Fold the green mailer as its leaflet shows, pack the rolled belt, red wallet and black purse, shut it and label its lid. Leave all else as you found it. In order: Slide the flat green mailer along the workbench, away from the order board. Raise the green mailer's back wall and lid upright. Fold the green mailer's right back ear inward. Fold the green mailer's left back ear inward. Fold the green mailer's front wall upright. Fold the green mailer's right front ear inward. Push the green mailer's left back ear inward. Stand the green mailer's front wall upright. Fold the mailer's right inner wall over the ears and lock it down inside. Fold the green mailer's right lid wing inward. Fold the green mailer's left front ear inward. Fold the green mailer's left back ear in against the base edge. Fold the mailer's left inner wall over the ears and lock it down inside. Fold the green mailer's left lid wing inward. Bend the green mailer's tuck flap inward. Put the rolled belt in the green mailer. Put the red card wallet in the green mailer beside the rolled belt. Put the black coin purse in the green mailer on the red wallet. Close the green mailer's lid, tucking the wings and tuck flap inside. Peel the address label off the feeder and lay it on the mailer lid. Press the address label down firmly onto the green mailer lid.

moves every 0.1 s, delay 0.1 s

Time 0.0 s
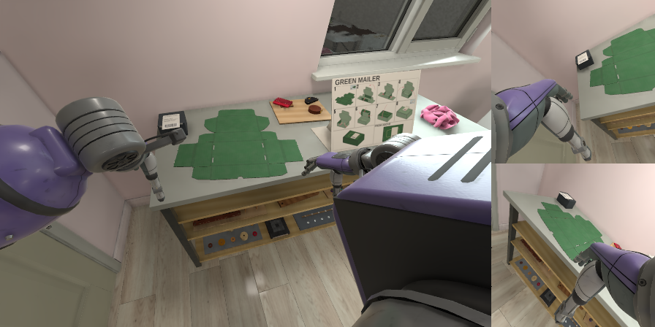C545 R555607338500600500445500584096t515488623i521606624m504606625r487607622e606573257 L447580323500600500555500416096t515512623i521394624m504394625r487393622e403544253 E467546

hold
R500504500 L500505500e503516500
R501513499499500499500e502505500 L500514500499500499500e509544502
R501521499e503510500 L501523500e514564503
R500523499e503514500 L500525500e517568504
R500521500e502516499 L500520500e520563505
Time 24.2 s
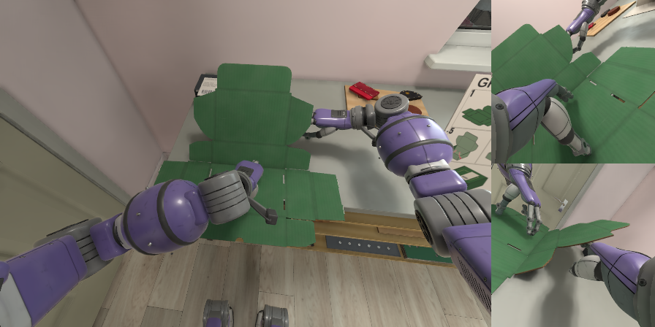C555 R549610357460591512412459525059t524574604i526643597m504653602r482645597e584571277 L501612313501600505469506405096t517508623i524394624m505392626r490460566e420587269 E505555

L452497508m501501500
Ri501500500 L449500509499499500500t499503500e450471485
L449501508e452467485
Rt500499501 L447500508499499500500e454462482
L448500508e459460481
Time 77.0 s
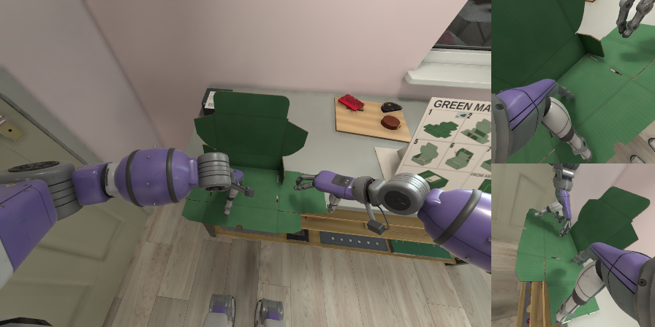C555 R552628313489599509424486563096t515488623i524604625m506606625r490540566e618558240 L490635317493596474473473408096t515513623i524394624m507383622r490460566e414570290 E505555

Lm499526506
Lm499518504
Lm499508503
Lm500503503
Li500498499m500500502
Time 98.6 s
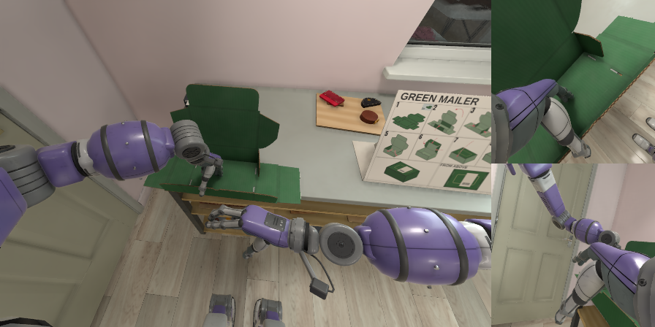C555 R491608278432573490432443546096t515488623i524604625m506607625r490540566e609563261 L471633329485592463468460414096t516509623i524394624m506393625r490460566e406561291 E505555

R502508492500493495500e500513481
R508515497500496491500e501512479
R514522502500499487500
R519526508500502485500
R524528513500506482500
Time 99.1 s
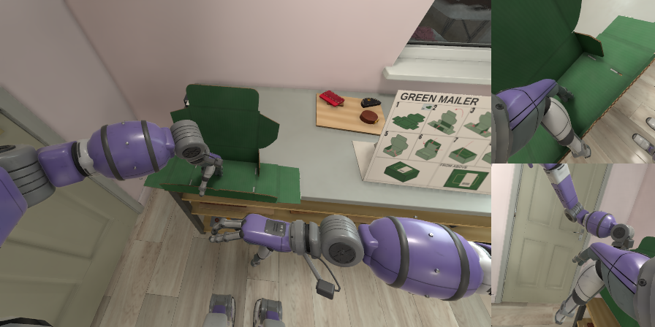C555 R497617276447584486420457542096t515488623i524604625m506607625r490540566e609569251 L471633329485592463468460414096t516509623i524394624m506393625r490460566e406561291 E505555

R528528516501509481500
R530526518502511482500
R532524519502513482500
R531519517502513484500
R530515516503513485500
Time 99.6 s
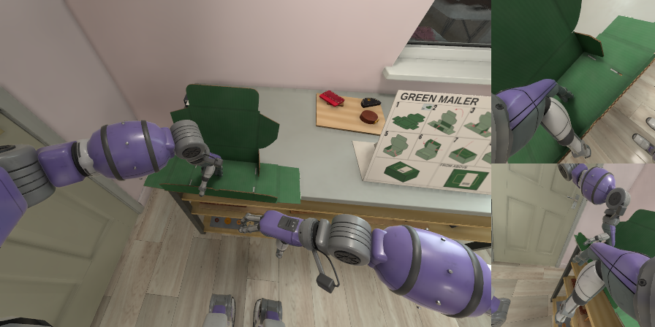C555 R514630285475597496421482558096t515488623i524604625m506607625r490540566e610572240 L471633329485592463468460414096t516510623i524394624m506393625r490460566e406561291 E505555

R528512515504512487500e501500489
R525510513503511489500
R521507511503509491500 Lt499498500
R515504508502507494500
R510502506502504496500
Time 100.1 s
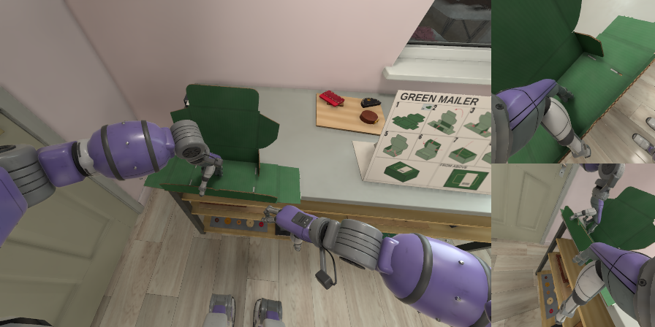C555 R527635291493600504431492572096t515488623i524604625m506607625r490540566e611572235 L471633329485592463468460414096t516509623i524394624m506393625r490460566e406561291 E505555

R505502504501502498500
hold
hold
hold
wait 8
R501500514499498499500
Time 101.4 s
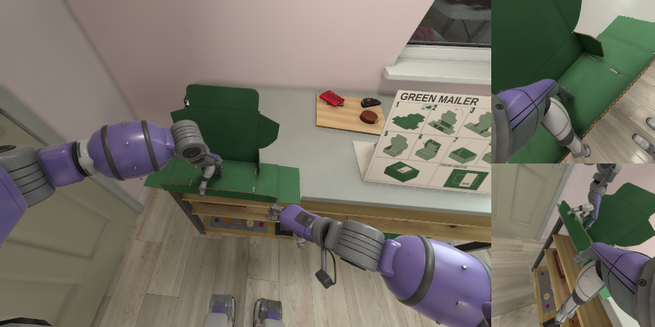C555 R529635291495600505432493573096t515488623i524604625m506607625r490540566e611572235 L471633329485592463468460414096t516509622i524394624m506393625r490460566e406561291 E505555

R503499527499495499500
R505498536498492498500 Lt498499501
R506498537497490497500 Lm501485498
R504497537497489497500
R501498534497489497500 Lt499498500
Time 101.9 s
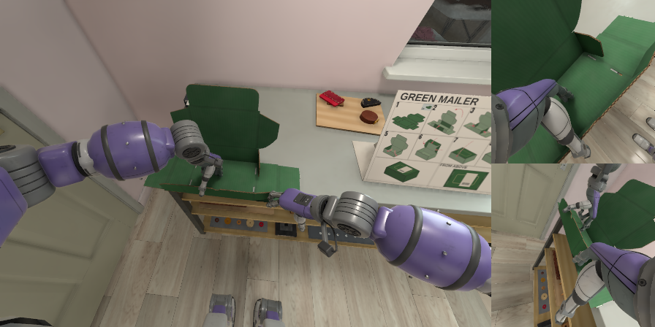C555 R531634306498600502423497563096t515488623i524604625m506606625r490540566e609569251 L471633329485592463468460414096t515510623i524394624m506393625r490460566e406561291 E505555

R497498531498488497500 Lt500498500
R494498526498487497500
R492498522498487498500m500501501
R491498519498487498500
R490499517499487498500 Lt500499500
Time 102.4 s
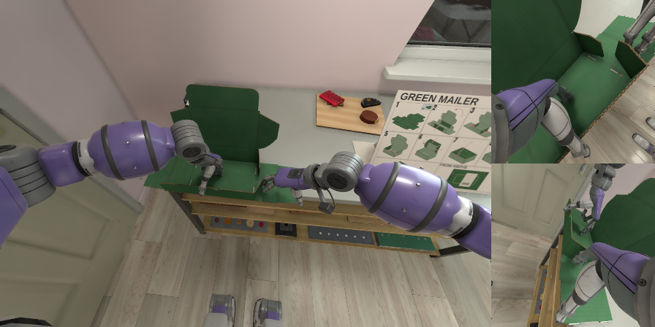C555 R529633320503600498410503544096t515488623i524604625m506606626r490540566e603568266 L471633329485591463468460414096t515509623i524394624m506394625r490460566e406561291 E505555

R490500516499487498500
R488500515498487498500m500501499
R486500513497487499500
R484500511497487499500 Lt500499501
R484500509496488500500
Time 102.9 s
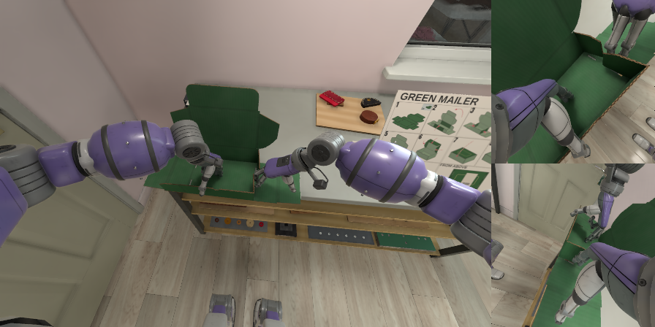C555 R523632326506600496402507520096t515488623i524604625m506606626r490540566e594568277 L471633329485592463468460414096t515509622i524394624m506394625r490460566e406561291 E505555

R482500507495488500500
R480501504494488500500
R478501497494491500500
R480502493495494500500i500504499
R497501499499500500500i500505498
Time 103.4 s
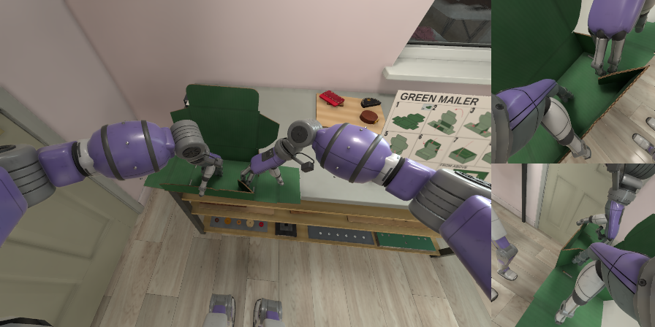C555 R512632327508599488400508500096t515488623i524603625m506607625r490540566e582569285 L471633329485591463468460414096t515511623i524394624m506394625r490460566e406561291 E505555

R515500507504505500500e515496494
R525501507506510500500e526495486
R524501501506513500500
R519501496505514500500 Lm502484497
R516501493504513500500i501499501
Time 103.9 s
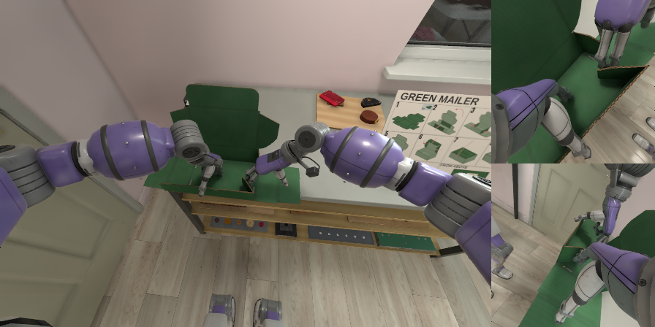C555 R520632328507600495401507515096t515488623i523608623m506607625r490540566e593567278 L471633329485591463468460414096t516511623i524394624m506393625r490460566e406561291 E505555

R513501492503512500500
R512502492502511501500i500498501 Lm502484498
R513501494502511502500
R515501496502512503500 Lm502485498
R517500500502513505500
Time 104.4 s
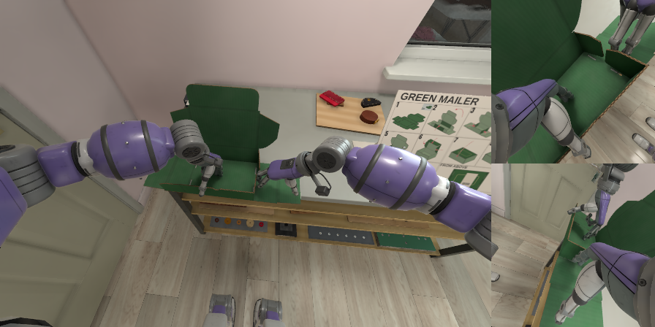C555 R528632323504600499407504537096t515488623i524606624m506607625r490540566e603567268 L471633329485591463468460414096t516510623i524394624m506393625r490460566e406561291 E505555

R519500504502515506500
R515500509501516504500
R509501513499517501500
R505501518497517498500
R502500519495518497500
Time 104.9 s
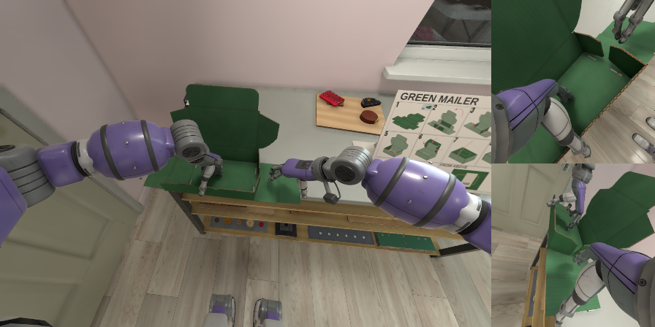C555 R535632327498600500421498562096t515488623i524606624m506607625r490540566e605568262 L471633329485591463468460414096t515509623i524394624m507393625r490460566e406561291 E505555

R501500520495518496500
R501501520495518496500 Lm501485497
R501500520495518496500
R501500520496518496500
R501501519496517496500e486502515
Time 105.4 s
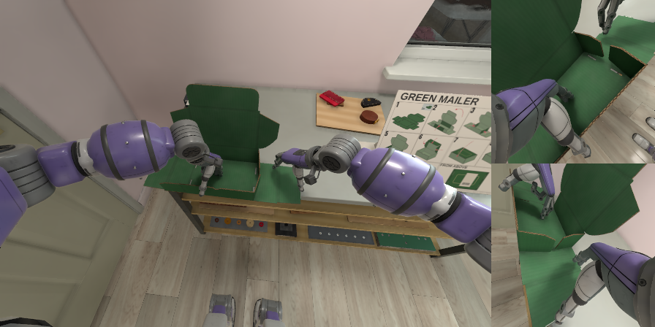C555 R536631336503599491446510584096t515488623i524606624m506607625r490540566e598571268 L471633329485591462468459414096t515509623i524394624m506393625r490460566e406561291 E505555

R501501518496516496500
R501500516496513497500
R501501511497510498500
R501501507
R500501503
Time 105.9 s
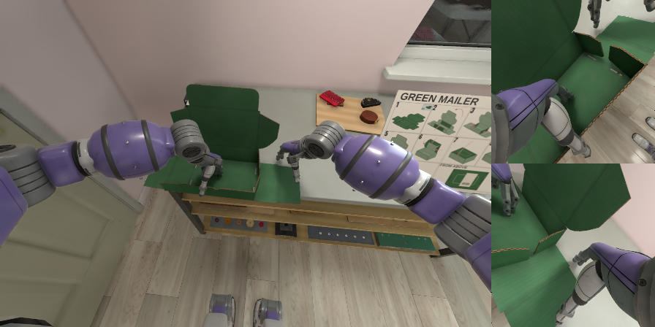C555 R537631343505598483469518593096t515488623i524606624m506607625r490540566e593572274 L471633329485591462468459414096t515509623i524394624m506393625r490460566e406561291 E505555

R500501502500500500500
hold
R500501501
hold
hold
Lm501486498
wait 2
R500505502
R500511502
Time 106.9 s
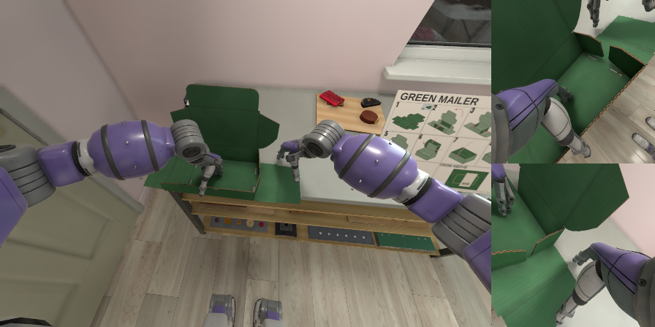C555 R537632343505598483469517594096t515488623i524606624m506607625r490540566e592572274 L471633329485591462468459414096t515509623i524394624m506393625r490460566e406561291 E505555

R499514501 L498513496
R499514501 L498511496
R500511498 L497511493
R499506493 L497511490t500499500
R499503490m500499500 L497511486
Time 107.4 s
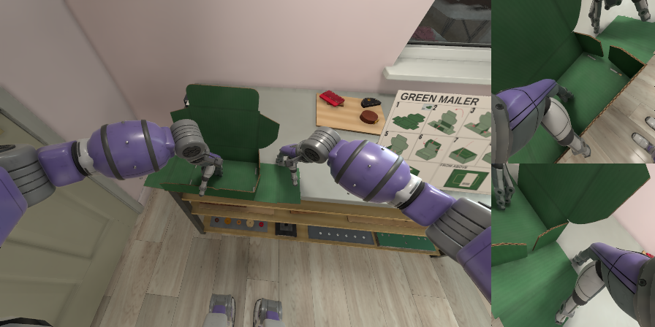C555 R537637342505599484469517594096t515488623i524606624m506608625r490540566e592574272 L471632328485591462468459414096t515509623i524394624m506391625r490460566e406561290 E505555

R499502490 L497511484m502490499
R499502491 L496512484m503494500
R499502492m500498501 L497512484m503499501
R499502491 L497512483m504504503
R499502491 L497512482m504509504
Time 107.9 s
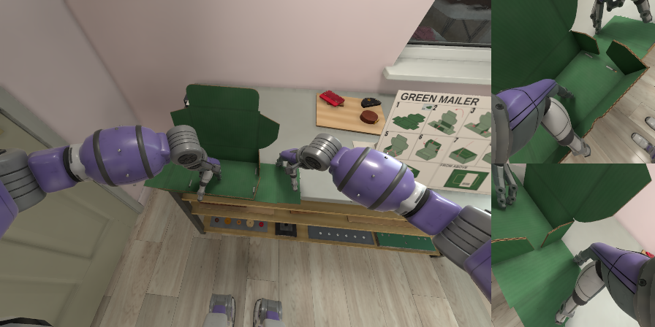C555 R536637338505599484469517594096t515488623i523607624m506608625r490540566e594575269 L470632324485592464468461414096t516508623i524394624m504377621r490460566e403561288 E505555

R499497494499499500500m501496501 L498513485m505515506
R498489499500497500500 L499514493m505520506
R495480499504494502500 L499515496m505523507
R491473492507491504500 Lm505525507
R489470486509488505500 Lm504525506
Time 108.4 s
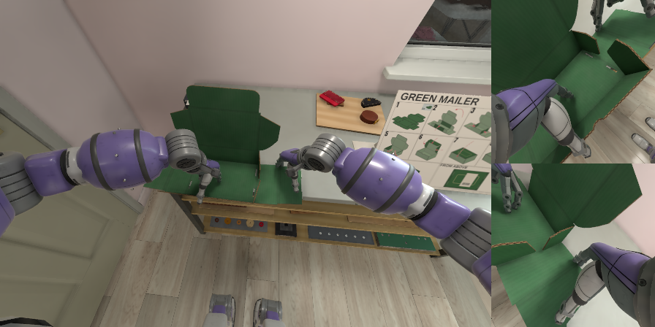C555 R534631335504599488464512592096t515488623i524606624m506605626r490540566e597573267 L471633323486592464469462413096t516510623i524394624m505381621r490460566e403561287 E505555

R489469484510487505500m500501500 Lm504526506
R485472487509488505500 Lm502523505
R478477491508491504500m500502499e504496499 Lm501516503
R474486496505494502500 Lm500507502
R473495501 Lm499491499
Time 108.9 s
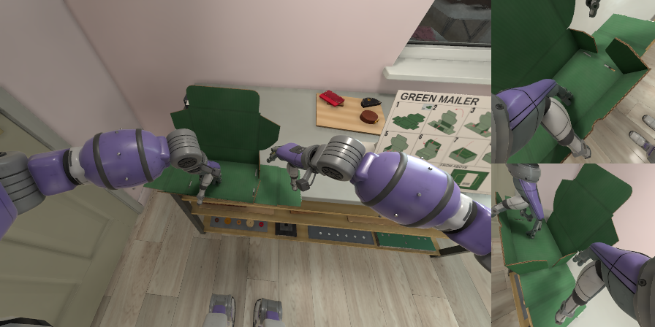C555 R525617329497600505446494584096t515488623i524606624m506606625r490540566e602571265 L471633322486591462468459415095t515510623i523392623m509409628r490460566e403561288 E505555

R480500502 Li500503501m498486498
R491501502 Lt499498500i500504501m498486497
Li501504502m498487498
L497511496i501505502m498487498
Li501506502m499487498
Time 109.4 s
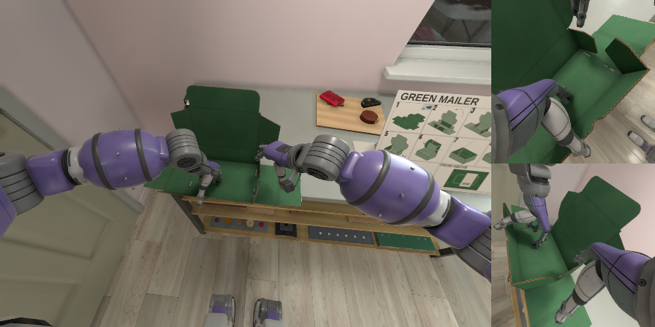C555 R519616329497600506445493583096t515488623i524606624m507607625r490540566e598573267 L471633322486591462468459415096t515509623i523391623m507401626r490460566e403561288 E505555

Li501507503m499485498
Lm498484498
Li502508503m499483498
Li502508503m499482497
Li501507502m499482497
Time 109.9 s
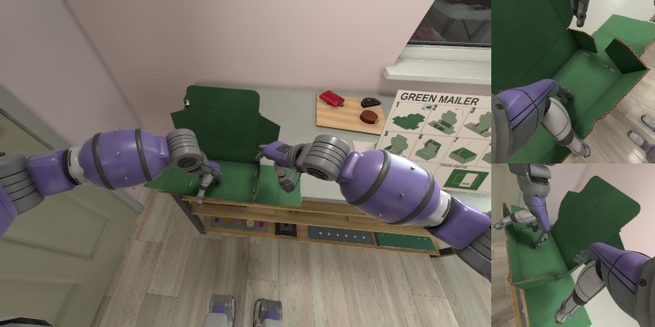C555 R519616329497600506445493583096t515488623i524606624m507607625r490540566e598573267 L471633322486591462468459415096t515509623i524396625m506399625r490460566e403561288 E505555

R500501501 Lt500499500m499481497
L497511497i500503501m499480497
L498509501493499503500t501500500i500503501m499479497
L500507505491498503500
L501506508491498503500i500502500m500477496
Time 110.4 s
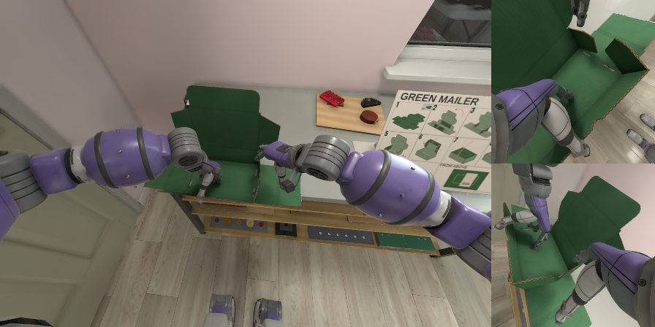C555 R519616329497600506445493583096t515488623i524606624m507607625r490540566e598573267 L471633323485590458469456416094t515509623i525399626m506400625r490460566e405562289 E505555

L501506510i499499500m500475496
L501507510i499494498m500474495
L500507510m500474495
L500508510i500494498
L499509508m500474494
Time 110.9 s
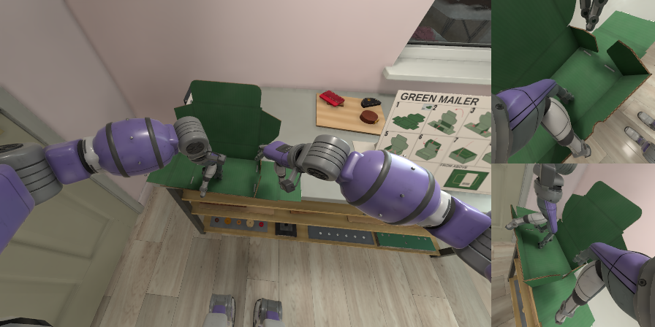C555 R519616329497600506445493583096t515488623i524606624m507607625r490540566e598573267 L472632328484588456470453417096t516509623i523397625m506398626r490460566e409562293 E505555

L498510502500500500500m500474494
L497512497503500499500m500473493
L497513493505500498500
L497514493505499497500t499499501m500473493
L497514493505500497500e491502491
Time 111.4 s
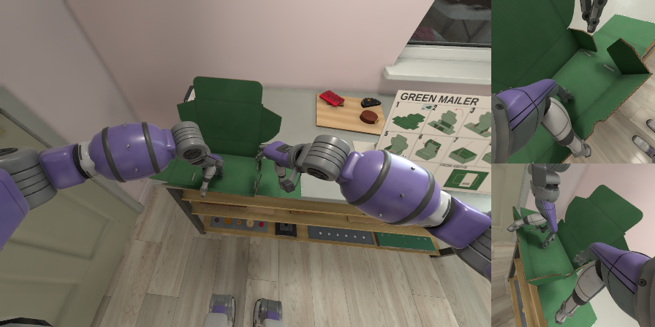C555 R519616329497600506445493583096t515488623i524606624m507607625r490540566e598573267 L472634328488593466469464412096t516509623i523395625m505394624r490460566e405562289 E505555

L497514494503500499500t499500500m501477494
L497512496499500500500t499501500
Lt500503500m501484496
L498511497495500501500t500503500m501489498
Lt500502500m501494500
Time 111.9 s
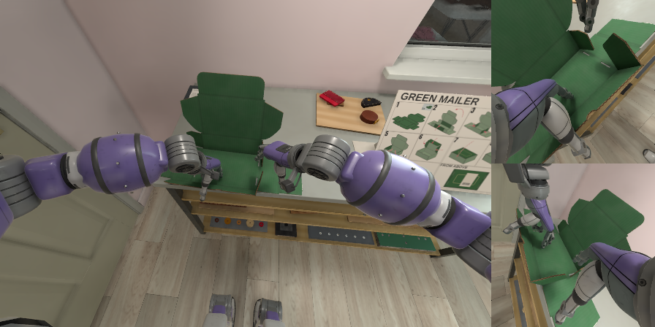C555 R519616329497600506445493583096t515488623i524606624m507607625r490540566e598573267 L472634328490596474468472409096t515512623i523395625m506380622r490460566e402562286 E505555

Lm501498501
R503501501 L499508498m501500502
R513499499 L498498498m501503502
R524498498499501501500 L498487498m501505502
R530499500498504500500 L496476501m500509502
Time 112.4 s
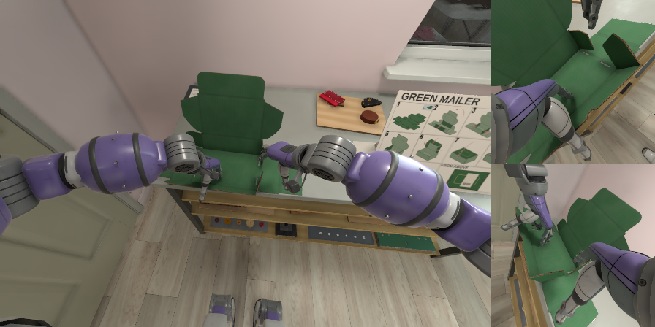C555 R524615328496600505445494583096t515488623i524606624m507607625r490540566e602570263 L471632326490595471468470410096t515512623i523395625m507383624r490460566e402561286 E505555

R530502503497508499500 L490474505499499500500m499509502
R523506508496513499500 L475485513501499499500m499508501
R514511513494516499500 L462497521503498499500
R508512515493517498500 L456503526504498498500
R508511515494517498500 L455504526505498498500
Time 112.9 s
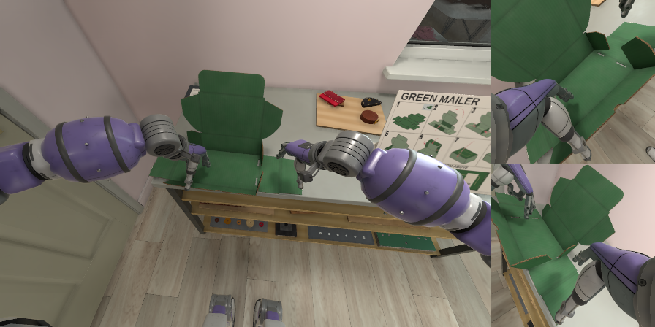C555 R535619333499600497466502594096t515488623i524606624m507607625r490540566e602570263 L457625335492596474470473409096t515512623i523395625m506393625r490460566e394554282 E505555

R509511515494517498500 L454504526505498498500e485487487
R509511515494517498500 L455504526505498499500e489489491
R508512515494517498500e486504513 L457505529505497499500e494493495
R508513516494516498500 L463507533504496499500
R509515519495515499500 L472509538503495499500
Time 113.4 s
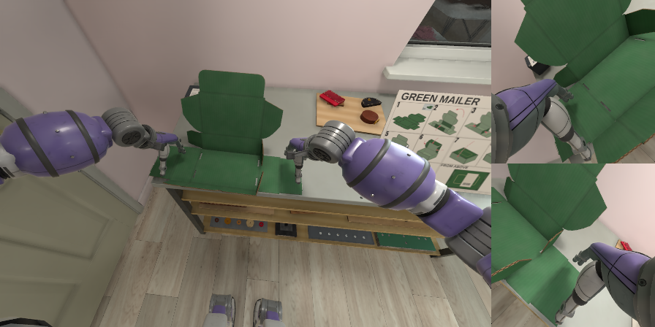C555 R540624341499599486497514599096t515488623i524606624m507607625r490540566e595573270 L434628350496598482474482405096t515512623i523395625m506393625r490460566e390550278 E505555

R509520520496513499500 L481512540501494500500
R506522518498507499500 L489514533500495501500
R503522513499502499500 L494515521500497501500
R501520505 L497516509
R499515499 L498515500501499500500
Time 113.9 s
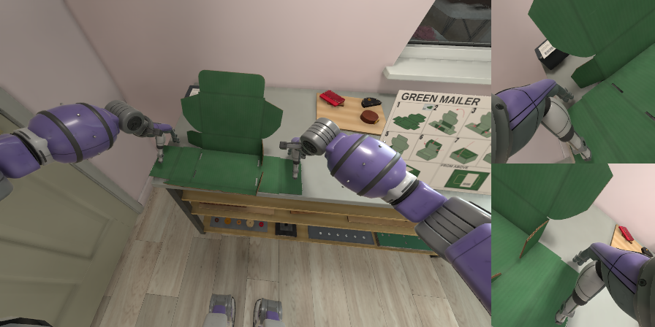C555 R542635348499598482509518598096t515488623i524606624m507607625r490540566e588576274 L428635365497598482481482404096t515512623i523395625m506393625r490460566e398555286 E505555

R499509494 L499510493
R499504492 L499503488
R499502490 L498502484
R499501489m500498501 L498502483499499500500m500502500
R498501488500499500500 L498502483
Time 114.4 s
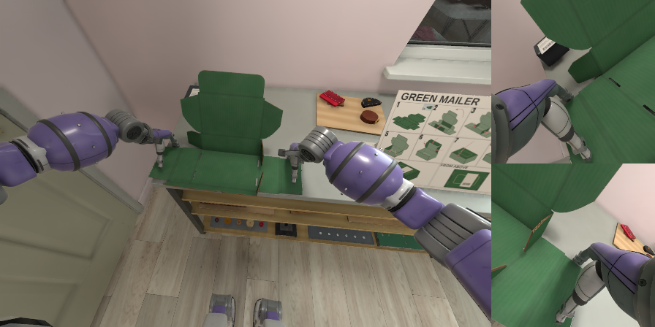C555 R542637345499598483509517598096t515488623i524606624m507608625r490540566e589578271 L427637359497599484481484403096t515512623i523395625m506392625r490460566e394555282 E505555

R498501487m500497501 L498502482499499500500m500503501
R498501487499498500500 L498502482499499500500m500503501
R499501487 L497502482
R498502487 L498502482499499500500m500504501
R498502488499499501500m499498501 L498502481498498500500
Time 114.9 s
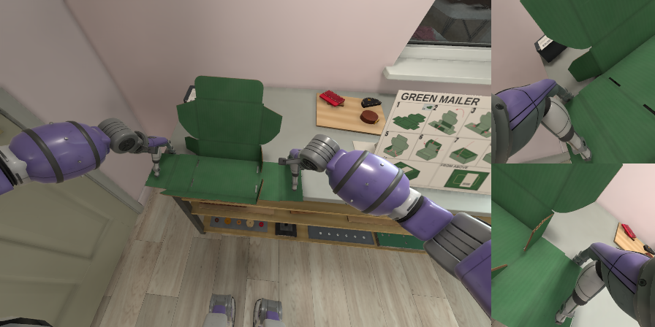C555 R541637338499599483507517598096t515488623i524606624m507607625r490540566e591578267 L426637351497599484483484403096t515512623i523395625m506392625r490460566e389553276 E505555

R498501487499498501500m499497501e507498495 L498502481
R498501487 L498502482499499500500m500504501
R498502488499499500500 L497502482499499500500
R499502489499499500500 L498502484
Rm501497501 L499502490498499500500
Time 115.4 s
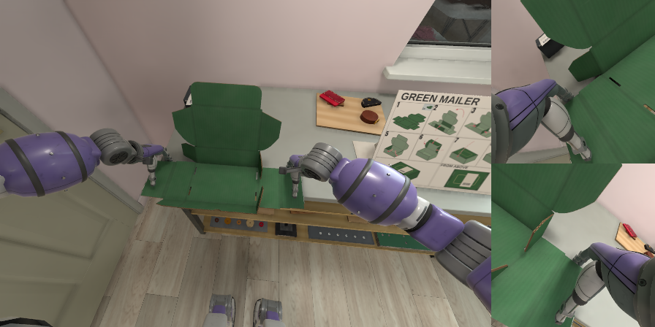C555 R540637332499599483504517599096t515488623i524606624m505607625r490540566e594578264 L425637342498599484485484402096t515512623i523395625m506394625r490460566e386551270 E505555

hold
hold
hold
R499495503499498500500
R498488506500496500500m501497500
R496483505503491501500m500499500
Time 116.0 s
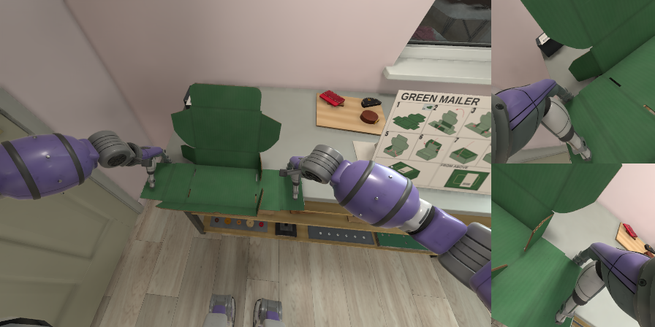C555 R540636332500599483502517599096t515488623i524606624m506605626r490540566e595577265 L425637342498599484486484402096t515512623i523395625m506394625r490460566e385551270 E505555

R495483501505487502500m500502499
R495484498505485502500
R494483498505484502500
R494483498506484502500
R494483498506484502500 Lm501502501
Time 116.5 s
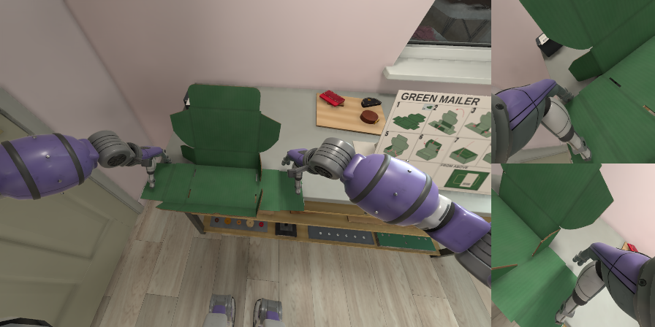C555 R537626332500600492477508597096t515488623i524606624m507606625r490540566e601573263 L425637341498599484486484402096t515512623i523395625m506394625r490460566e385551270 E505555

R494484497506484502500
R494483498506484502500
R494484498505485502500 L500502498
R492485498505485502500e508488502
R482489499504489501500e499495508 Le500497503
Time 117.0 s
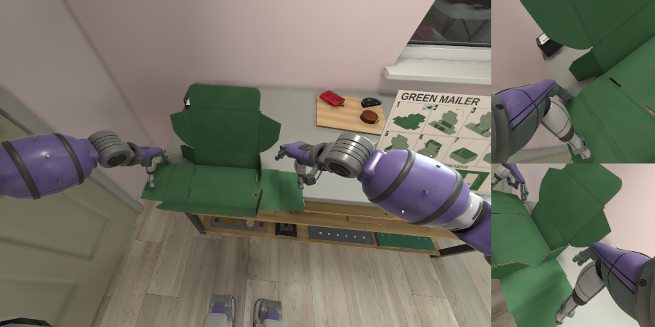C555 R534618332498600502450497586096t515488623i524606624m507606625r490540566e606567262 L425637341498599484486484402096t515512623i523395625m507394626r490460566e385551270 E505555

R472494501502494501500 Lm500502501
R471504500501498500500 Lm500502500
R478512499
R488516495500500500500
R495517491
